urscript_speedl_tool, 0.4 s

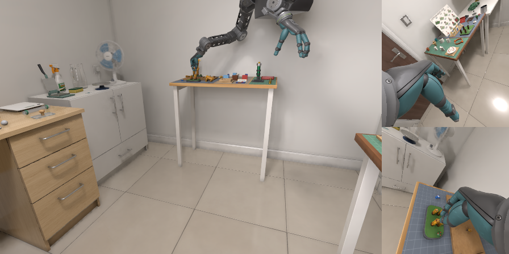R 27 143 1761, 0 100 0, -69 0 72, 0, tips 15 38 125, 21 54 126, 6 44 74, -10 40 66. L 411 24 926, -8 100 1, -58 -6 81, 96, tips 15 12 123, 21 -106 124, 4 -106 125, -13 -107 122. Base. Camera 1063, -1 34 94, 100 3 0

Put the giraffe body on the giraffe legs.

speedl(in_tool([-0.037, -0.059, 0.015, -0.17, 0.26, 0.46]), a=5) # right
rq_move(172) # right
set_thumb([0.000, -0.058, -0.001]) # right
set_index([-0.010, 0.065, 0.000]) # right
set_middle([0.000, 0.000, 0.000]) # right
set_ring([0.000, 0.000, 0.000]) # right
speedl(in_tool([0.000, 0.000, 0.000, 0.00, 0.00, 0.00]), a=5) # left
rq_move(0) # left
set_thumb([0.000, 0.000, 0.000]) # left
set_index([0.000, 0.000, 0.000]) # left
set_middle([0.000, 0.000, 0.000]) # left
set_ring([0.000, 0.000, 0.000]) # left
set_base([0.000, 0.000, 0.000])
